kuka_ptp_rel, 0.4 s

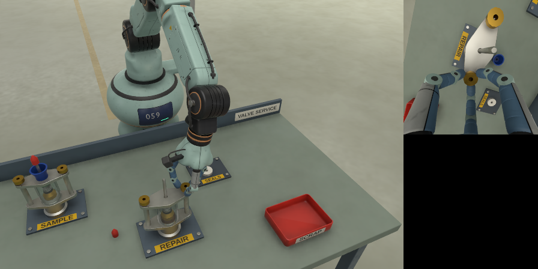R joints 0 44 77 -17 56 -161, 601 -61 968, 0 -24 -97, -99 16 -4, 25, tips 0 -21 147, 18 10 147, -17 10 146. Torso joints 315. Base. Camera 1126 -243 1566, -73 31 -61, 40 92 0

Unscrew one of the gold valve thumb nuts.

PTP_REL {A1 -0.31, A2 0.11, A3 -0.15, A4 -0.84, A5 0.23, A6 47.08}
GRIP(40.4)
SET_thumb({thumb_x 0.0, thumb_y -8.0, thumb_z 0.2})
SET_index({index_x 6.7, index_y 4.6, index_z -0.6})
SET_middle({middle_x -7.8, middle_y 3.6, middle_z 0.3})
